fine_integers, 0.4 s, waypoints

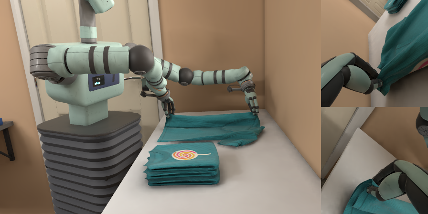R 242 249 60, 0 0 -100, 5 100 0, 0, tips 12 36 103, 15 48 105, 3 49 105. L 606 373 59, 20 -14 -97, -45 87 -22, 0, tips 13 -36 103, 15 -48 105, 4 -47 104. Base. Camera 821 -804 391, -49 84 -23, 87 49 -9
24200,24918,5988,-795,-31375,41,0,1208,3618,10289,1529,4824,10467,300,4894,10540,60584,37250,5927,-7267,28791,-2755,0,1309,-3558,10308,1513,-4832,10491,389,-4677,10403,0,0,0

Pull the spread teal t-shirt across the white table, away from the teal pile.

23626,26729,2900,447,-31350,-73,0,1648,6194,8872,1686,2901,9562,396,3804,9977,59937,39095,2803,-6966,28976,-3307,0,1703,-6157,8879,1690,-2834,9555,393,-3943,10071,11,-7,-1
